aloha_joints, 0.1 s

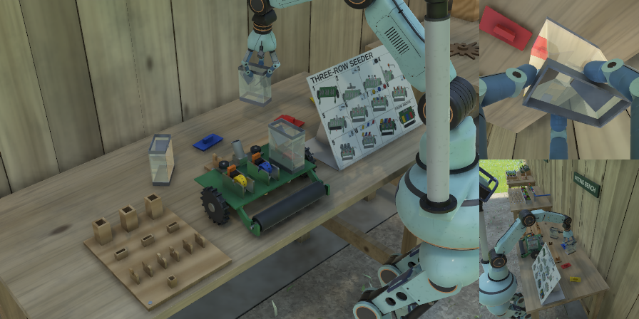R joints 4 30 74 -4 59 -3, 599 -62 199, 13 -9 -99, 99 2 13, 50, tips 0 -31 145, 30 17 146, -29 16 146. Torso joints 264. Base. Camera -419 1471 1054, 49 -68 -55, -82 -57 -4
[0.072, 0.524, 1.296, -0.077, 1.038, -0.048, 0.35, 0.000, -0.031, 0.145, 0.030, 0.017, 0.146, -0.029, 0.016, 0.146, 0.264, 0.000, 0.000, 0.000]

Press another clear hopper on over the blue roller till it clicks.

[-0.018, 0.407, 1.416, -0.104, 1.056, 0.086, 0.25, 0.000, -0.003, 0.132, -0.007, -0.004, 0.124, 0.008, -0.003, 0.124, 0.264, 0.000, 0.000, 0.000]
